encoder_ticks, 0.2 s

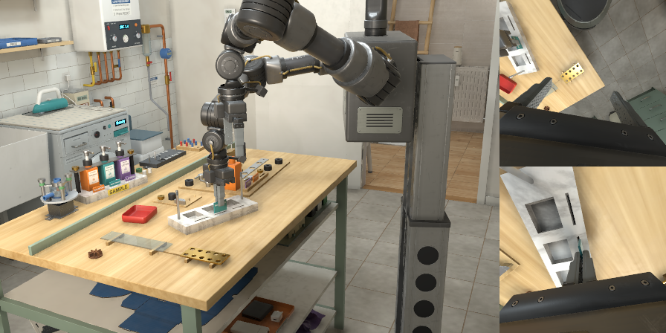R joints 85 -7 -116 69 -65 4 121, 524 14 69, 0 0 -100, -74 67 0, 3. L joints 130 43 -120 129 -71 21 -165, 420 290 335, 0 0 -100, -39 92 0, 110. Torso joints 860. Base. Camera 179 1630 709, 14 -94 -30, -99 -14 -3
3016,1963,733,2833,1309,2094,3423,3,3527,2533,684,3518,1239,2289,174,110,860,0,0,2048

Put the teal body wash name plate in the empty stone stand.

3015,1965,732,2834,1310,2092,3422,3,3527,2532,685,3518,1239,2289,175,110,860,0,0,2048
